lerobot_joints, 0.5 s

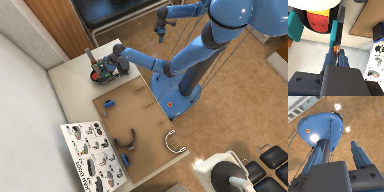R joints 1 -46 140 0 -94 0, 165 -216 104, 0 0 -100, 0 -100 0, 72. L joints -29 15 89 -32 -73 -132, 616 49 157, 66 22 -72, -31 95 0, 13. Torso joints 755. Base. Camera 421 591 1121, -5 -34 -94, -98 18 -1
{"right_j1.pos": 0.5, "right_j2.pos": -45.8, "right_j3.pos": 140.2, "right_j4.pos": 0.1, "right_j5.pos": -94.4, "right_j6.pos": -0.4, "right_grip.pos": 77, "left_j1.pos": -29.0, "left_j2.pos": 14.6, "left_j3.pos": 89.4, "left_j4.pos": -32.2, "left_j5.pos": -73.5, "left_j6.pos": -132.3, "left_grip.pos": 14, "t1.pos": 754.6, "forward.pos": 0.0, "left.pos": 0.0, "turn_left.pos": 0.0}

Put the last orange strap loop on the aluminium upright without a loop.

{"right_j1.pos": 0.8, "right_j2.pos": -45.8, "right_j3.pos": 140.2, "right_j4.pos": 0.1, "right_j5.pos": -94.4, "right_j6.pos": -0.7, "right_grip.pos": 77, "left_j1.pos": -29.1, "left_j2.pos": 14.5, "left_j3.pos": 88.3, "left_j4.pos": -32.4, "left_j5.pos": -72.5, "left_j6.pos": -131.5, "left_grip.pos": 28, "t1.pos": 754.6, "forward.pos": -0.1, "left.pos": 0.1, "turn_left.pos": 0.0}
